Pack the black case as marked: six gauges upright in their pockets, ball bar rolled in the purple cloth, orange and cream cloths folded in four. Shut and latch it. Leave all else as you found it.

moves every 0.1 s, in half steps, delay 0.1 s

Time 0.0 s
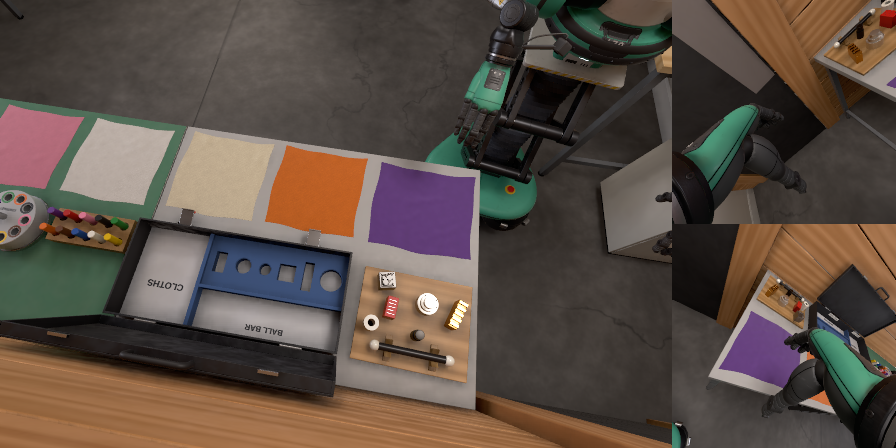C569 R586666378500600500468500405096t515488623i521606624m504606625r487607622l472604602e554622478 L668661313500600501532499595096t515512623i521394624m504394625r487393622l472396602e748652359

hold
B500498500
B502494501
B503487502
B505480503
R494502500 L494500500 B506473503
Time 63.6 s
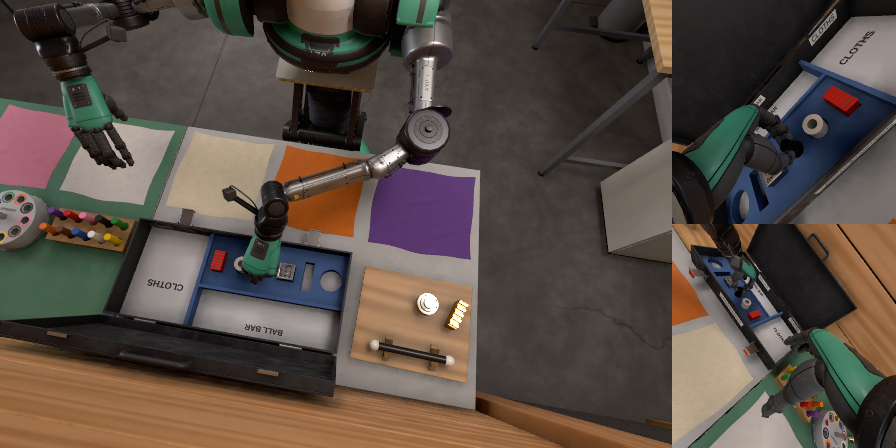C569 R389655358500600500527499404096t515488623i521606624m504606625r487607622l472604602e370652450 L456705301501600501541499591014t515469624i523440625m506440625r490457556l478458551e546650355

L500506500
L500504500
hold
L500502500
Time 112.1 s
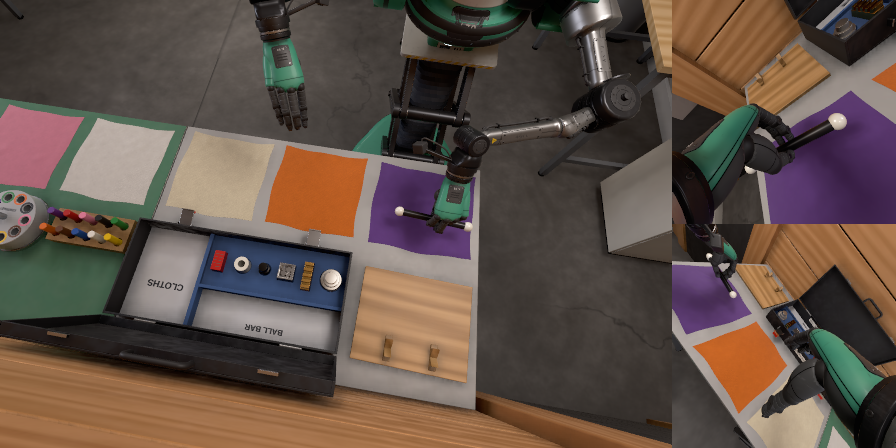C569 R479655382500600499526499403096t515488623i521606624m504606625r487607622l472604602e462652475 L564701331500600500519500598012t515468624i525442626m506440625r490457556l478458551e652653379

L501512530500498500500
L501528560500494500500
L500538580500492500500t506470487
L500536576500492500500
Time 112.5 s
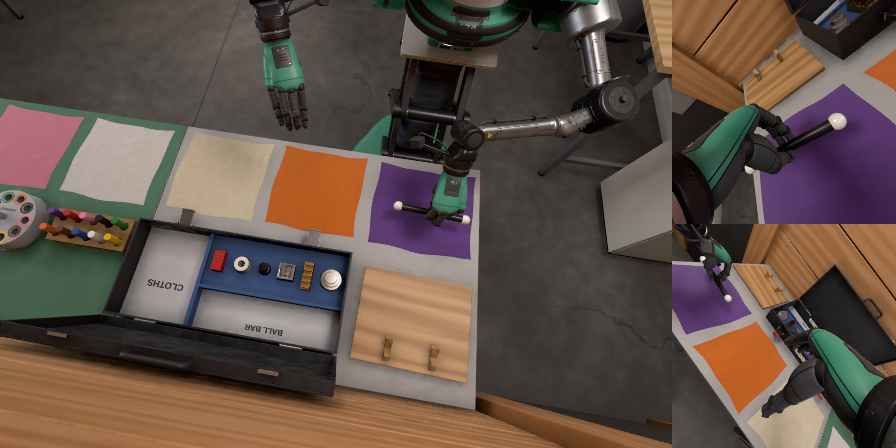C569 R479655382500600500526499403096t515488623i521606624m504606625r487607622l472604602e462652475 L564706340500600500516500599012t515468624i525442626m506441625r490457556l478458551e653657380

L501534566500494500500e504518508
L501532552500496500500
L501528534
L502526522
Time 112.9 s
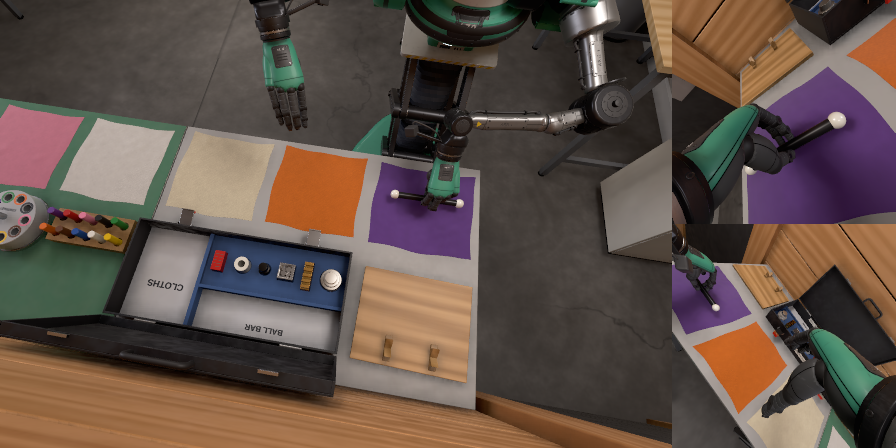C569 R479655382500600499526499403096t515488623i521606624m504606625r487607622l472604602e462652475 L564712351500600500512500599012t516468624i525442626m506441625r490457556l478458551e654660382

L502514510
L502504504502500500500
L500498500
Li495518492
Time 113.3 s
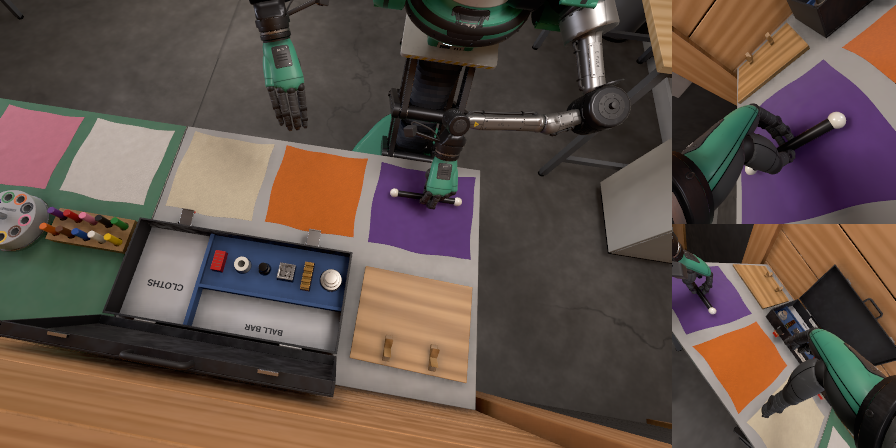C569 R479655382500600500526499403096t515488623i521606624m504606625r487607622l472604602e462652475 L565714352500600501512499599012t516468624i525442626m506441625r490457556l478458551e654661382

hold
hold
hold
L500500500
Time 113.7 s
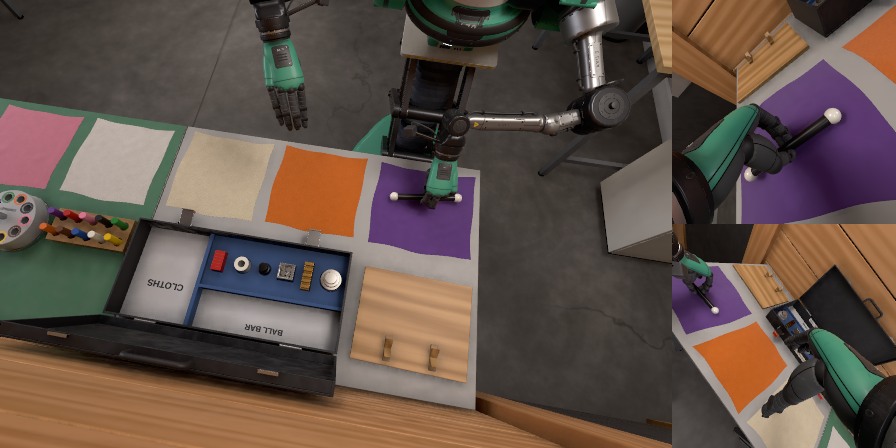C569 R479655382500600500526499403096t515488623i521606624m504606625r487607622l472604602e462652475 L565714352500600501512499599012t517468624i522441626m506442625r490457556l478458551e654661382

L500504500m500511494
L500506500
L500504500
L500504500t503469487
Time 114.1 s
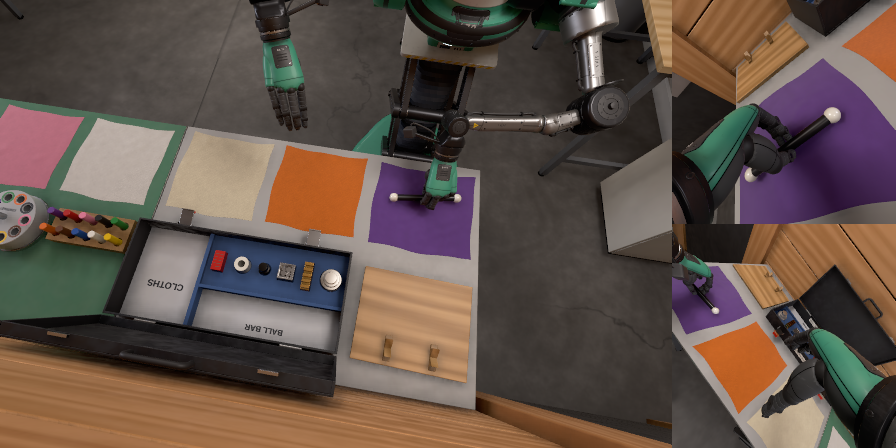C569 R479655382500600500526499403096t515488623i521606624m504606625r487607622l472604602e462652475 L565715352500600501512499599012t517468624i522441626m506442625r490457556l478458551e654662382

L502504500
L502504502
hold
L500504500
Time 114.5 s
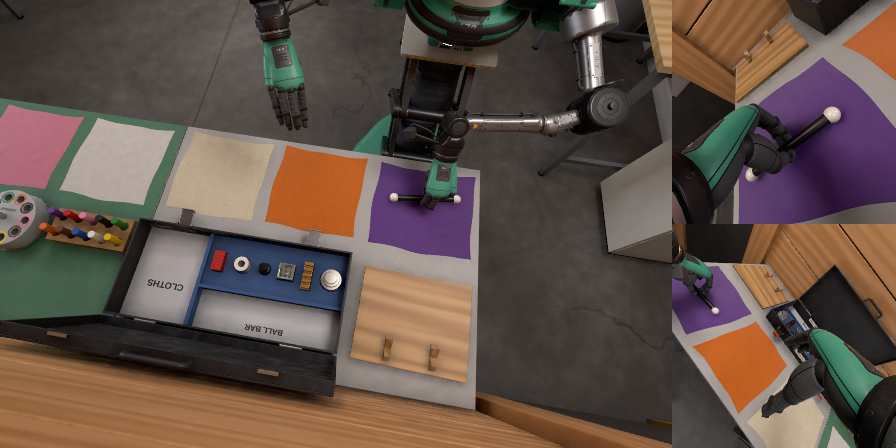C569 R479655383500600499526499403096t515488623i521606624m504606625r487607622l472604602e462652475 L565716352500600501512499599012t517468624i522441626m506442625r490457556l478458551e654662383

L500498500
Lt502470487m499511495
hold
hold
hold
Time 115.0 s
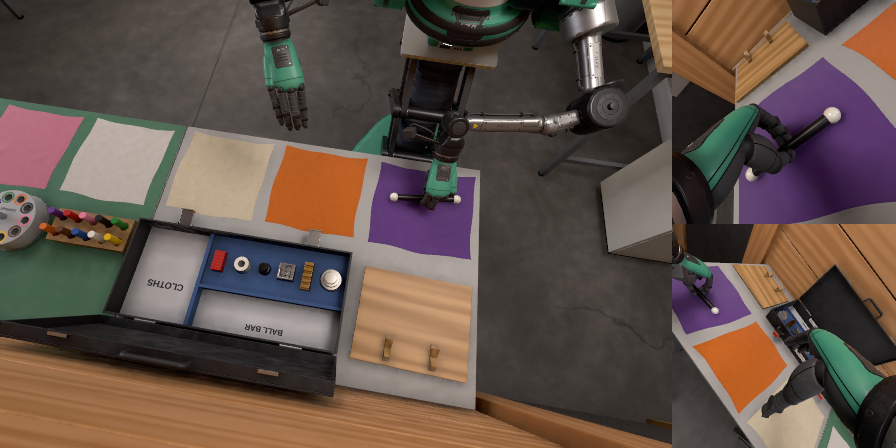C569 R479655382500600500526499403096t515488623i521606624m504606625r487607622l472604602e462652475 L565716352500600501512499599012t516468624i522441626m506442625r490457556l478458551e654662383

hold
L500500500t501477491i499514495m500509496
Lt500492498i500505499m500503499
Lt500501500i500499500m500499500
Lt500501500i499499500m500499500
Lt500501500i499498500m500498500
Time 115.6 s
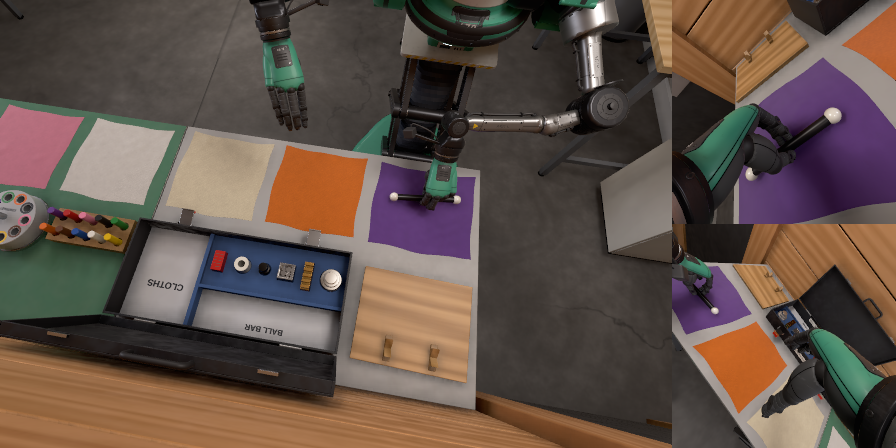C569 R479655383500600499526499403096t515488623i521606624m504606625r487607622l472604602e462652475 L565716352500600501512499599015t516470625i522439626m506440625r490457556l478458551e654662383

Lt500501500i499498500m500498500
Lt500505500i500494500m500494500r500501501l500501501
Lt499506500i501494500m500494500r500501502l500500503
Lt499503500i502496499m500495500r500502506l500501504
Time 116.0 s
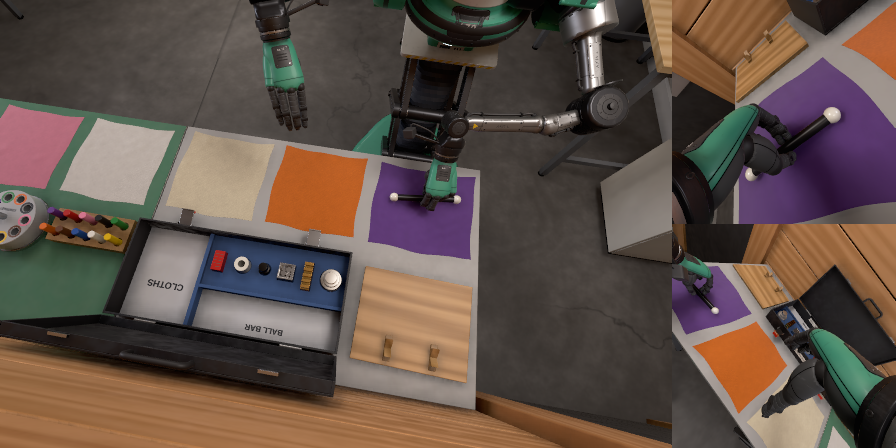C569 R479655382500600499526499403096t515488623i521606624m504606625r487607622l472604602e462652475 L565716352500600501512499599023t516473625i521435626m506436625r490458556l478458552e654662383

Lr500501504l501502506
Lr500503504
Lt500499500r500502503l500500502
Lr500501503l500500502
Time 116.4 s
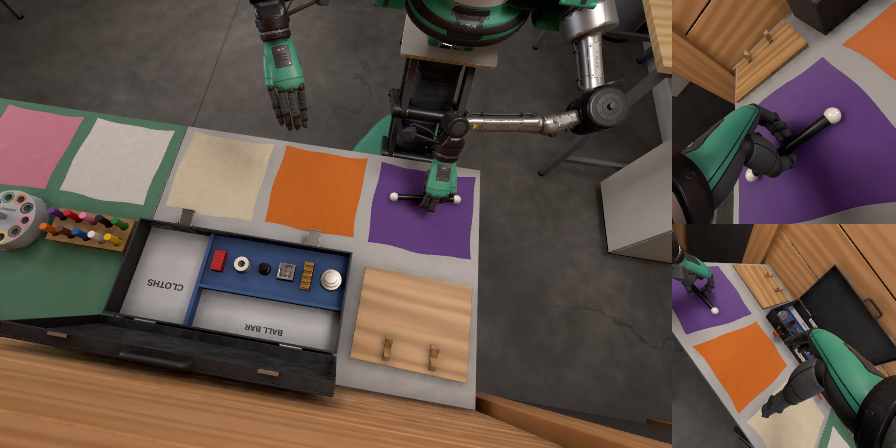C569 R479655382500600499526499403096t515488623i521606624m504606625r487607622l472604602e462652475 L565716352500600501512499599028t515475625i523432625m506432625r490461562l478460558e654662383

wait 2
Lr500499501l501501501
Ri501500500r500492501l500499501 Lr500499501
Ri502500500m501500500r500462496l502480507 Lr500499501
Rm502500500r502438471l505448498
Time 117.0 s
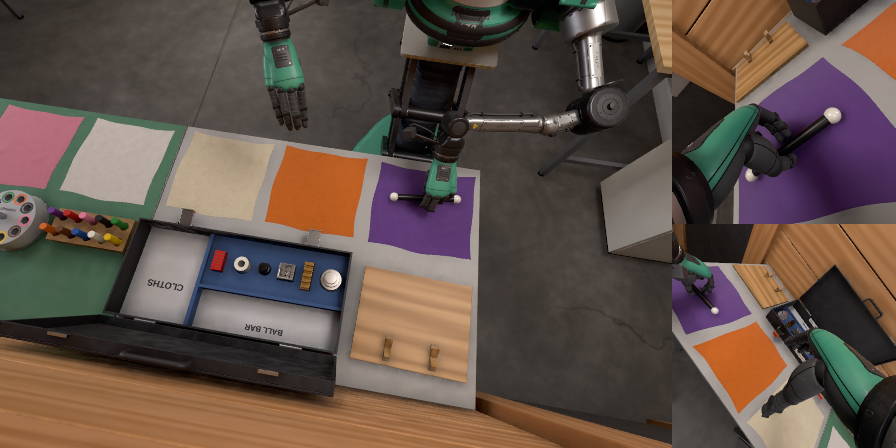C569 R479655382500600499526499403096t515488623i522605624m504606625r487600622l472603603e462652475 L565716352500600501512499599027t515474625i523432625m506432625r490460565l479461560e654662383

Ri502500500m502500500r502448450l507438471 Lr500500501
Rr503476452l505461452
Rl502488464
Rl500501484
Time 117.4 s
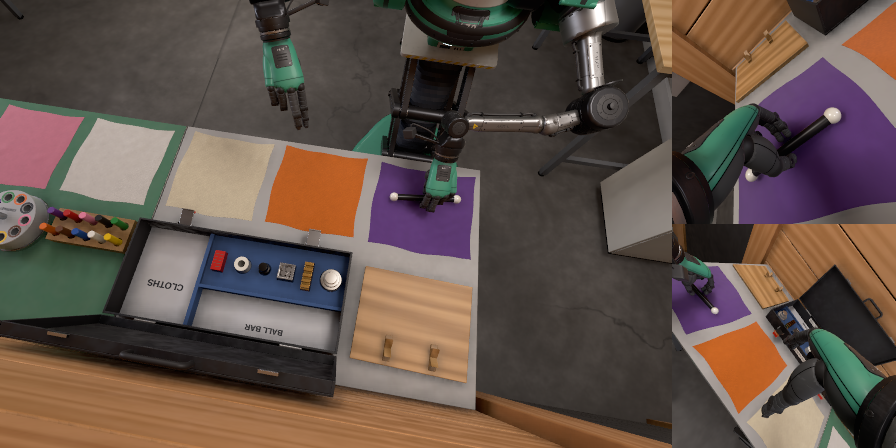C569 R479655382500600499526499403096t515488623i524605624m506606625r490540571l479538569e462652475 L565716352500600501512499599027t515474625i523432625m506432625r490460566l479461560e654662383

Rr500500498
R514510498t500505501i500491501m500494500l500501497 L500496500
R538528497500502500500t500511501i500486501m500489500 L500488500
R556544493500504500500t500511501i500487500m500488500 L500480500
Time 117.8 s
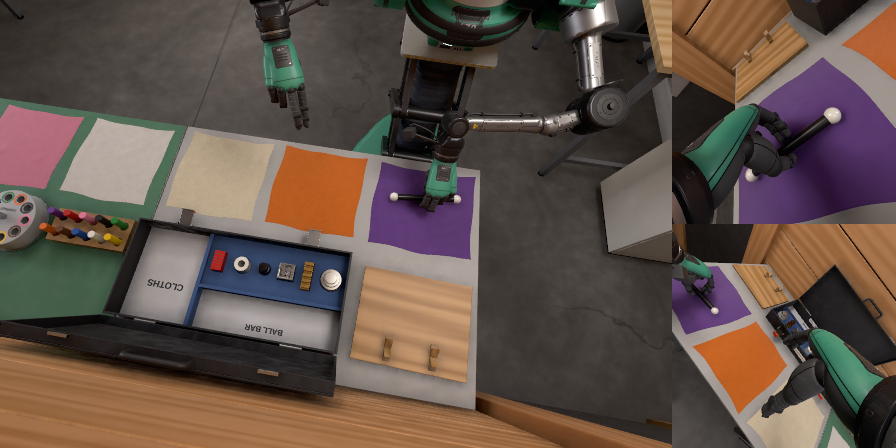C569 R481656382500600499526499403095t515491624i524599625m506603625r490540567l478539560e462653475 L565716352500600501512499599027t515474625i523432625m506432625r490460566l479461560e654662382

R562550493t500513500i500489500m500488500 L500478502
R564550491498504500500t500512500i500488500m500488500 L500478502
R564550491498504500500t500512500i500488500m500488500 L500478500
R564550491498504500500t500512500i500488500m500488500 L502478500
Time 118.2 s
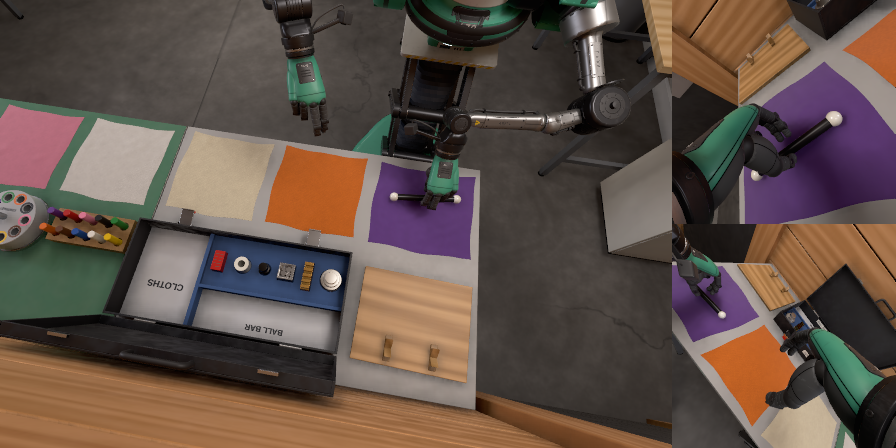C569 R493666380500600499523499403062t515507624i524582625m506586625r490540567l478539560e463655476 L565711352500600501512499599027t515474625i523432625m506432625r490460566l479461560e654661382

R564550493500504500500t500511500i500495500m500489500 L504480500
R564548491500504500500t500504500i500496500m500495500e488464492 L510486504500504500500t500501500i501499500m500499500
R564548491498504500500t500502500m500496500e486450486 L524490511498510500500
R562548491498504500500t500499500i500499500m500499500e490470478 L534494513498516500500t500502500i500498500m500498500
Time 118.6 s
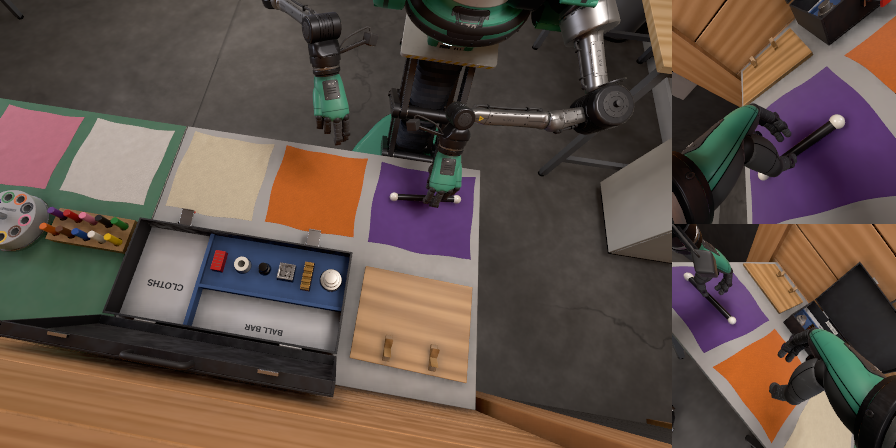C569 R506677379500600499520500402042t515517624i524574625m506575625r490540567l478539560e461648474 L566708353500600501514500599028t515475625i524432625m506432625r490460566l479461560e657659382

R562550493498504498500t500509499i499495499m500495499r500500498l501500499e505524468 L540496515498518500500
R564548491498504498500t500502500i499500500m500499500r500500499l501500500 L538498515500518500500t500502500i500498500m500498500
R566552491500504498500t500506499i500497499m500497499 L538500517500516500500
R566550491500504500500t500498500i501502500m500502500r500500501 L538498515500516500500t500502500i500498500m500498500
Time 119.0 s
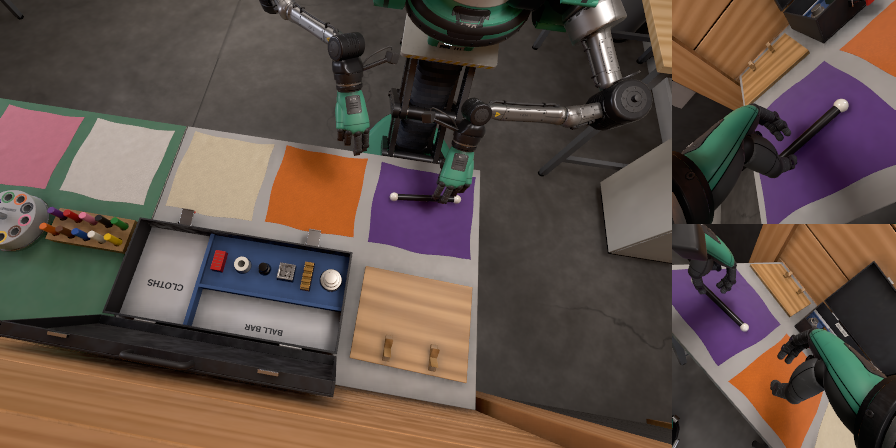C569 R519687377500600499517499401035t515522624i523572625m506572625r490540565l479539559e463658466 L573707356500600499526501597032t515477625i524430625m506430625r490460566l479461560e668658385

R566548491500504500500 L540496515498518500500
R566548493498504500500 L540496515498518500500t500502500i500498500m500498500
R564548493498504500500 L538496517500518500500i500499500
R556546493 L536498515500516500500i500499500e545480523
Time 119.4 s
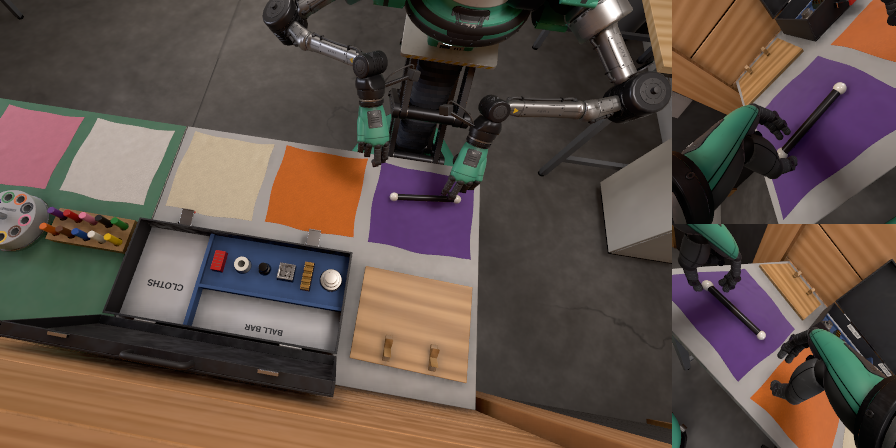C569 R532697375501600498514498401037t515521624i524573625m506573625r490540566l479539560e471672458 L581707358499600498537502593036t515479625i524428625m506428625r490460566l479461560e678655390

R544538493 L534500515500514500500t500501500m500499500
R532532493 L528506513500510500500
R528528493 L522514514
R526526493 L516518512
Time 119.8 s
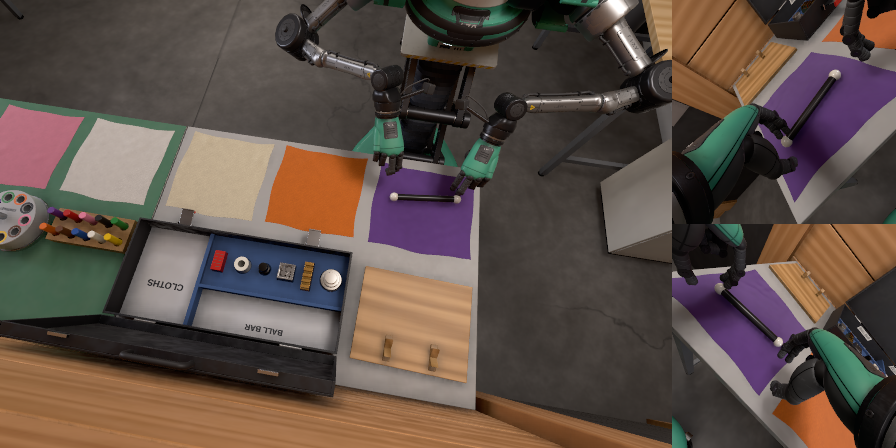C569 R540704373500600498513498401038t515520624i524573625m506574625r490540566l479539560e477679455 L587707361499600498545502589038t515479625i524427625m506427625r490460566l479461560e685653394

R526526493 L512520512
R522526492 L508520508
R514528496 L504520504
R508528498 L502520500
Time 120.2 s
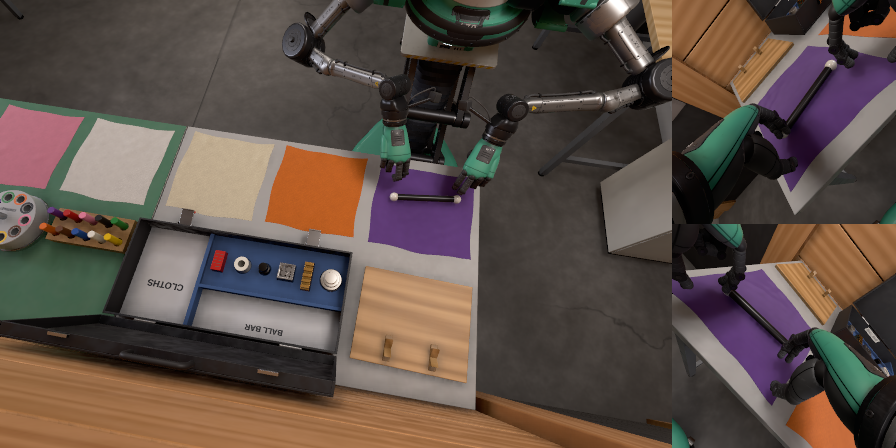C569 R545710372501600498513498401038t515520624i524573625m506574625r490540566l479539560e480683453 L590711363499600498545502589038t515479625i524427625m506427625r490460566l479461560e687654396

R502528500 L500520500
R500522500 L500516500
hold
hold
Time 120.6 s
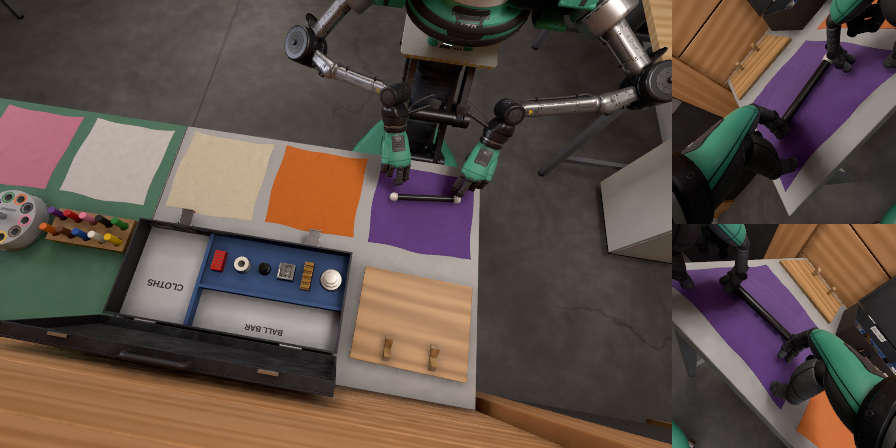C569 R545715372501600498513498401038t515520624i524573625m506574625r490540566l479539560e481684455 L590715363499600498545503589038t515479625i524427625m506427625r490460566l479461560e687656396

R500500500
hold
Rt500502500i500499500m500498500 Lt500497500i500503500m500502500
R500500502t500505500i499499500r500500499 L502504504t501494499i500502500l500500499
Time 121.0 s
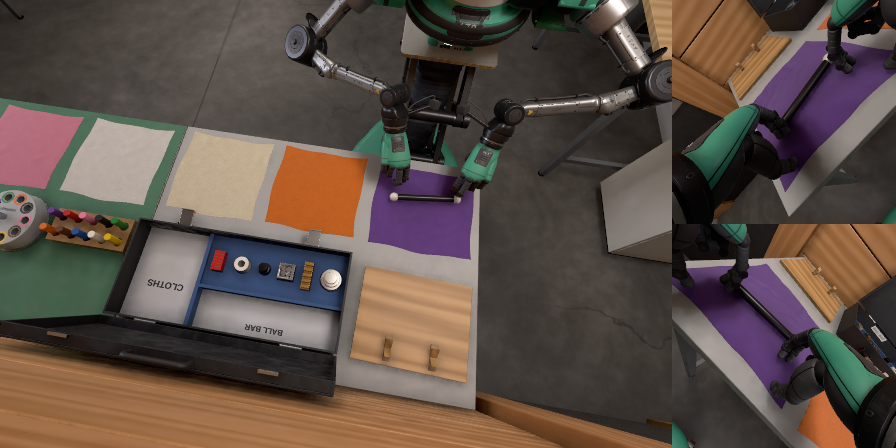C569 R545715372501600498513498401038t515520624i524573625m506573625r490540566l479539560e481684455 L590715363499600497545503589037t515479625i524427625m506427625r490460566l479461560e687656396

R502502504t501518496i499492499m500492498r500500497l500500498 L502506506t501485497i499506499m500506499r500499498l500500498
R502504504t500502500i499500500m500499500r499500500l500499500 L502508506t502477494i499511498m500511497r500500497l501500497
R502506502t501511497i500494499m500494498r500500499l500500499 L502508502t499504501i500499500m500500501r500500501l500500501
Rt499491502i501503501m500503501r500500501l500500501 L500504500r500500502
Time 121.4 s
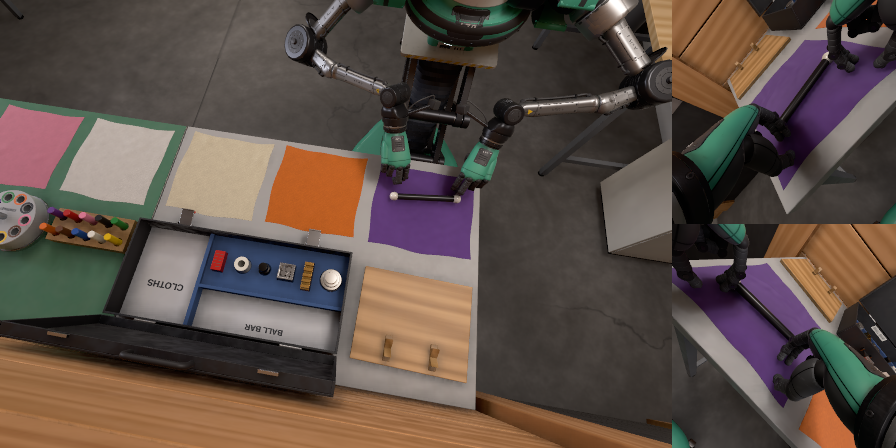C569 R546716372501600498513498401024t516530623i523569625m506569624r490540565l479539559e481684455 L590716364499600498545502589011t516461621i523436624m506436623r490460564l479461558e687656396

Rr500500501 Li501494501m500494502
Ri500503501
Lm500498500
hold
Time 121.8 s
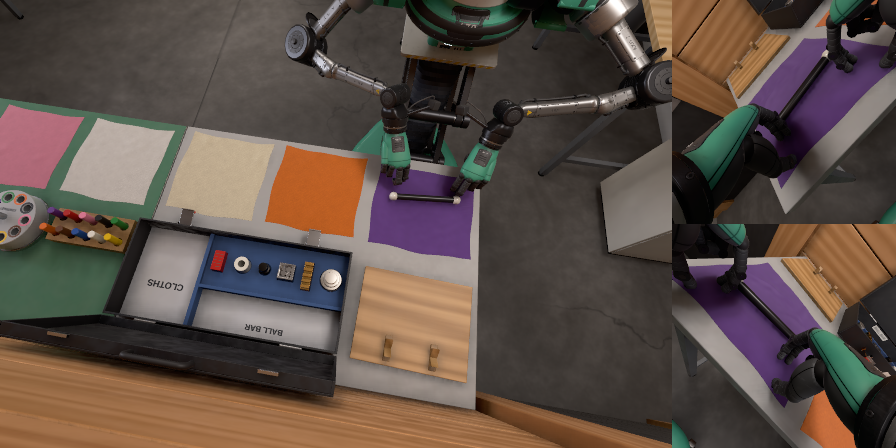C569 R546716372501600498513498401032t515523624i524571625m506571625r490540566l479539559e481684455 L590716364499600498545502589031t514476625i524430625m506430625r490460566l478461560e687656396

R500500500 L500500500
R500504500 L500502500
R500506502 L500506500m501499500
R500508502 L500506500
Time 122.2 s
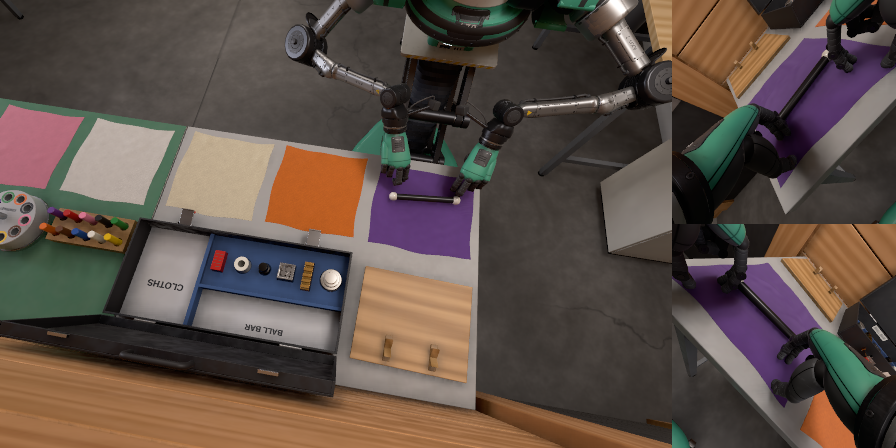C569 R546716372501600498513498401033t514523624i524571626m506571625r490540566l479539559e481684456 L590716364499600498545502589032t514476625i524430625m506429625r490460566l478461560e687656396

R498508500t501500500 L500506500
R498508500 L500504500
L500506500t501500500
Lm499501500
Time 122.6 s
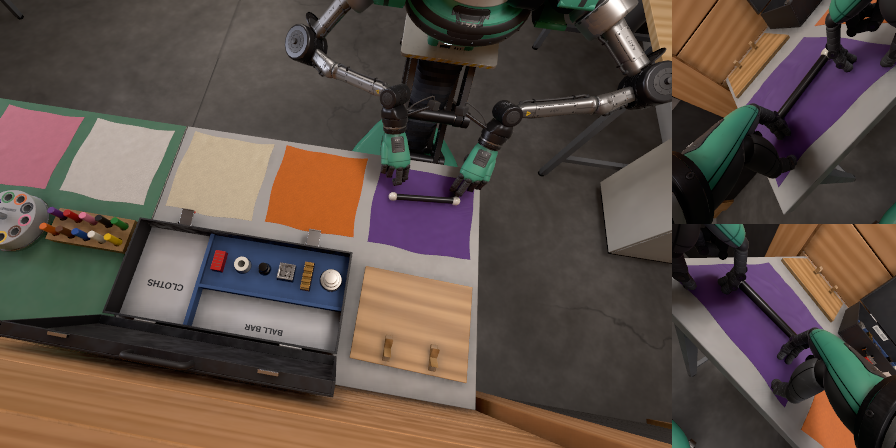C569 R546716372501600498513498401032t515523624i524571626m506571625r490540566l479539559e481684456 L590717364499600498545502589032t514476624i524430625m507429625r490460566l478461560e687657396

Rt501499501 L500506498t501501500
R500506500
hold
Lt502501500
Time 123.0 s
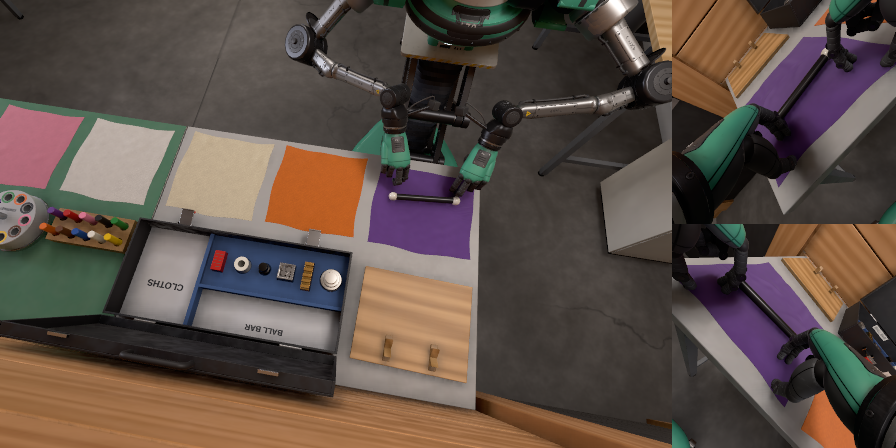C569 R546716372501600498513498401032t514524624i524571626m506571625r490540566l479539559e481684455 L590717364499600498545502589032t514477624i524430625m506430625r490460566l478461560e687657396

hold
Rt502498501 L500506500
hold
Rt502498500 Lt502500501
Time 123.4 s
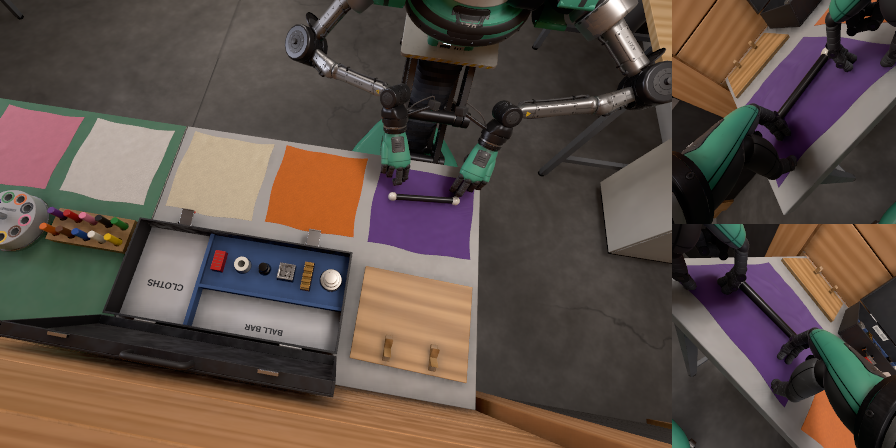C569 R546716372501600498513498401032t515523625i524571626m506571625r490540566l479539559e481684455 L590717364499600498545502589032t514477624i524430625m506430625r490460566l478461560e687657396

hold
R500508500506502502500 L500506500504500498500
R500506498512502502500t502498500 L500506498508500494500t503500500
R500506498510500502500
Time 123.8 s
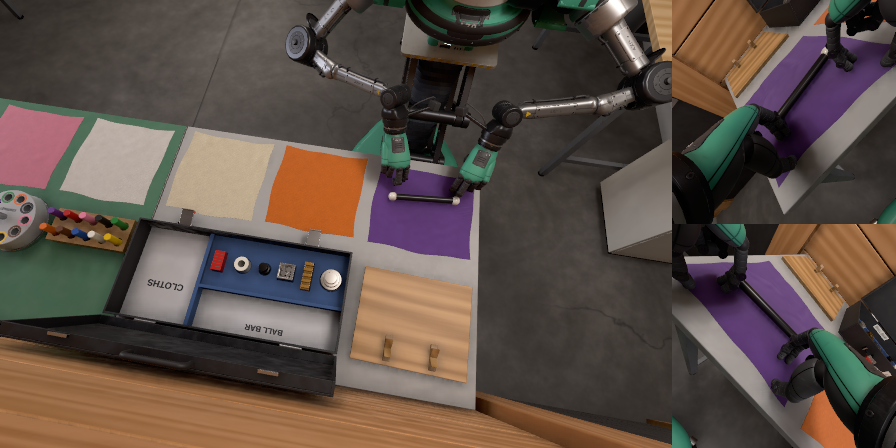C569 R546716372500600501512502401033t516522624i523570625m506571625r490540566l479539559e482684454 L590717364501600501545499589031t515476624i524430625m506430625r490460566l478461560e686657396

Rt500499500
Rt499501500 L500506500502500500500t499500500
Ri500502500
Li500499501
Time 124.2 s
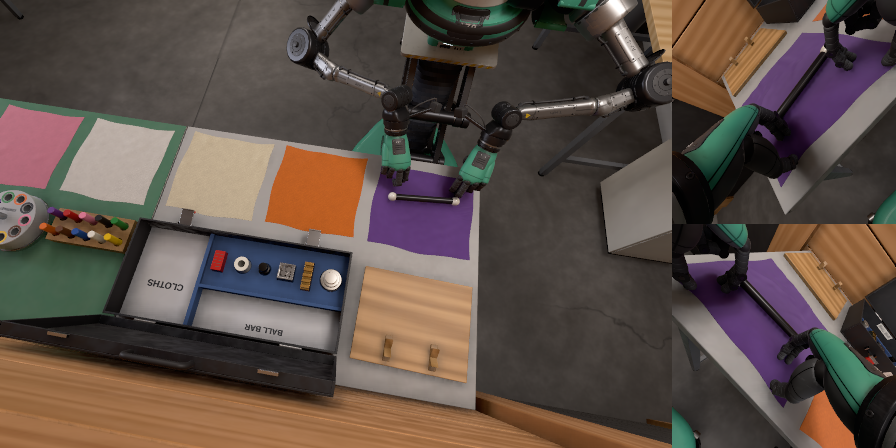C569 R546716372499600503513503401033t516522624i523570625m506571625r490540566l479539559e482684453 L590717364501600502546498589031t516477624i524431625m506431625r490460566l478461560e685657395

Ri501501500 Lt499500500m501498501
Ri501501501 Li500498501
Rm500500501
hold
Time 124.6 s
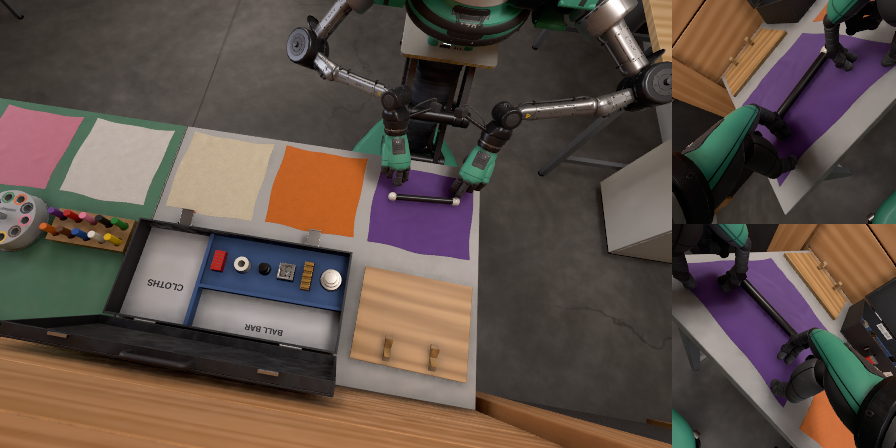C569 R546716372499600503513503401033t515523624i524570625m506571625r490540566l479539559e482684453 L590717364501600502546498589031t515477624i524431625m507430625r490460566l478461560e686657395

Li500497501
Ri500502500
hold
hold
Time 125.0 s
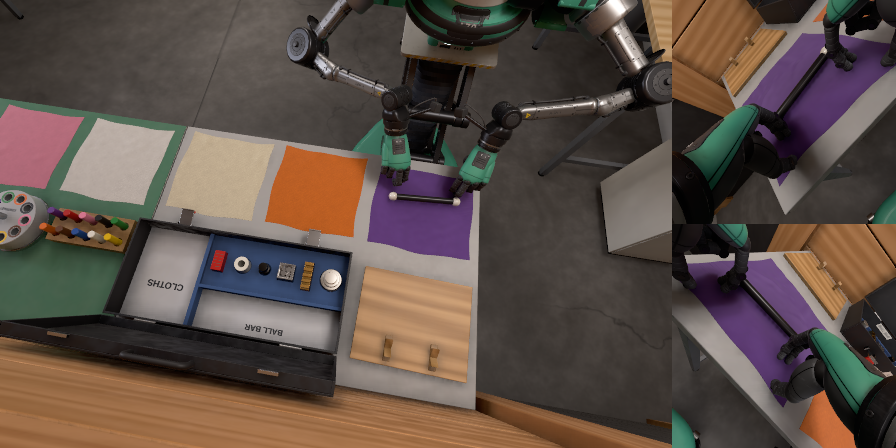C569 R546716372499600503513503401033t515523624i524570625m506571625r490540566l479539559e482684453 L590717364501600502546498589032t515477624i523431626m507430626r490460566l478461560e686657395

Li501496500
Rm501500500 Lm499499500
Ri500501501
R500508502500500500500
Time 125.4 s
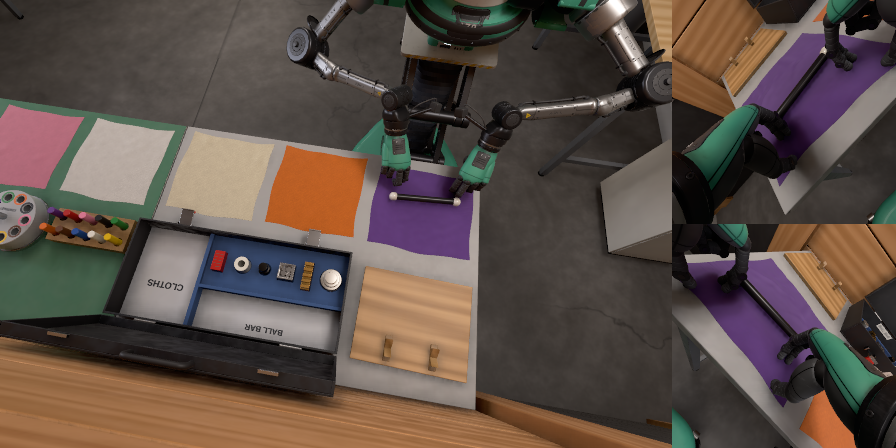C569 R546716372499600503513503401033t515523624i524570625m507570625r490540566l479539559e482684453 L590717364501600502546498589032t515477624i524430625m506430625r490460566l478461560e686657395

Rt500501500i500501500 L502506500500500500500t500495499i500501500m500502499
R498508500500500500500t500510498i500496499m499495499r500500499l500500499 Lt501484496i499507499m500507498r500500498l500499498
R498508498t501520495i499491498m499491497r500500497l500500497 L500506498t502473492i498513497m500513496r500500497l501500497
R498508498t503530489i499485496m499485494 L500506498t503470488i498516495m500515494r500500497l501500497
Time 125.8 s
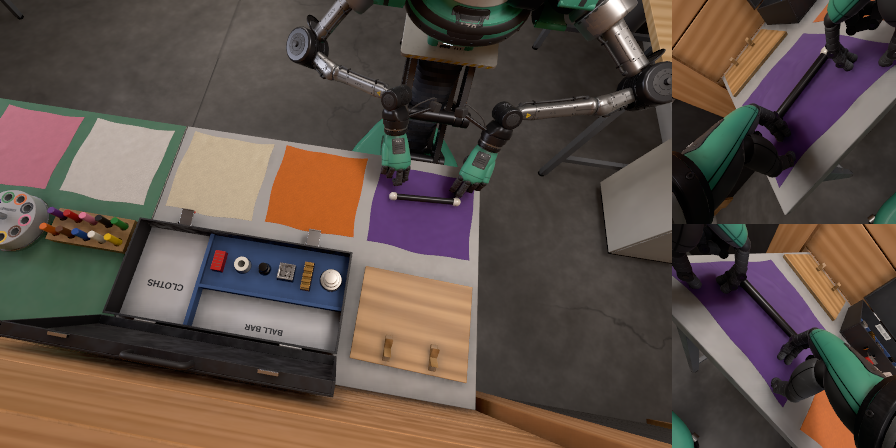C569 R546717372500600501513501401019t516532622i523567624m506566624r490540565l478539558e482684454 L590717364500600501546499589010t516461621i523436624m506437623r490460565l479461558e686657396

R498506498t503527489i498484496m499486495r500500497l501501497 L500506498t503479491i498514496m500512496r500500497l501499497
R500500500500500500500i499488497m500490497r500500497l501501498 L500500500t498519507i501493503m500494504r500500503l500500502
Rt501509497i499491498m500493499r500500497l501501498 Lt499513506i501495502m500495504r500500503
Rt501510496i498489497m500494499r500500497l500500498 Lt500498500i500503500m500502500r500499500l500500501
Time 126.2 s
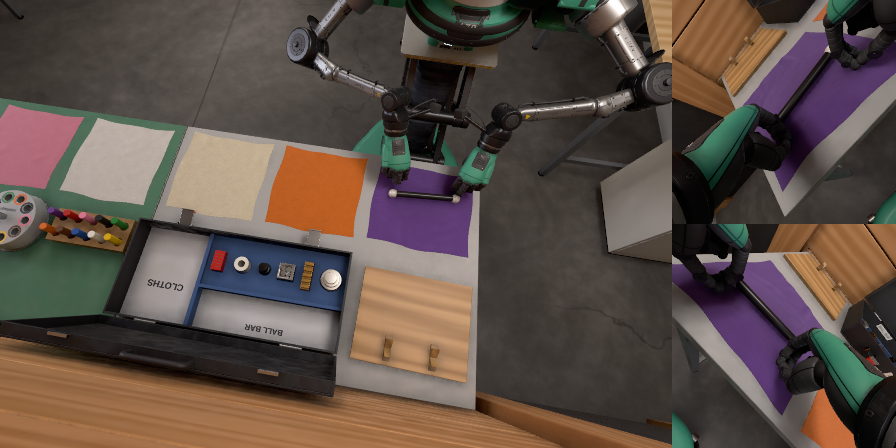C569 R546717372500600501513501401000t517551616i523558623m506553620r490540561l479540555e482685454 L590718364501600502546498589007t516461622i523440624m506440624r490460565l479461558e686657395

Rt501512495i498488496m500493498r500501497l500500498 Lt503476489i499511497m499512495r500500497l500500497
Rt501513494i498487495m500492497r500501497l500500498 Lt503476489i499511496m499512495r500500497l501500497
Rt498482507i501503502m500508504r500501500l501500500 Lt498516506i501495503m500493504r499500500l501500500
Rt498478507i501509502m501513504r500500506l500499504 Lt498521507i501491503m501488505r500500502l500501502
